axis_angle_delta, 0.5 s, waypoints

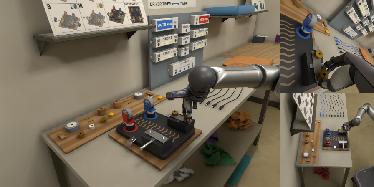R 350 -335 77, 0 0 -100, 34 -94 0, 20, tips 12 23 105, 20 56 106, 4 55 106, -8 36 47. Base. Camera 247 249 426, 40 -82 -40, -91 -42 -5

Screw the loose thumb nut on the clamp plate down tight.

position: 0.0 0.1 0.0; rotation: -0.31 0.94 0.13 0.3; gripper: 3.0; thumb: 0.0 -0.5 0.0; index: 0.0 0.6 0.0; middle: 0.1 0.5 0.0; ring: 0.0 0.0 0.1
base: 0.0 0.0 0.0
